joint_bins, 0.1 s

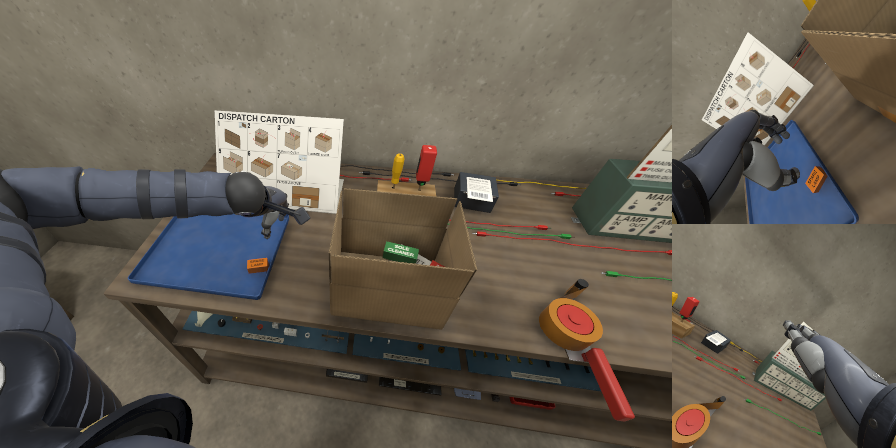R joints 28 101 -26 111 89 -21 11, 548 -428 426, 52 11 -85, 83 18 53, 30, tips 56 104 74, 27 144 97, 4 153 102, -18 145 97, -40 123 85. L joints 82 71 -101 115 37 -65 65, 523 371 182, 0 22 -98, -99 -13 -3, 47, tips 15 -16 125, 24 -78 125, 6 -78 125, -10 -40 66, -21 -39 60. Torso joints 781. Base. Head 23 46. Camera 124 32 694, 64 28 -71, 40 -92 0

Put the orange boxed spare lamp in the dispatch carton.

128 128 128 128 128 128 128 79 128 128 128 128 128 128 128 128 128 128 128 128 128 128 128 119 127 127 122 121 125 146 126 128 128 128 128 128 128 128 128 128 128 128 128 128 128 128 128 128 128 128 128 128
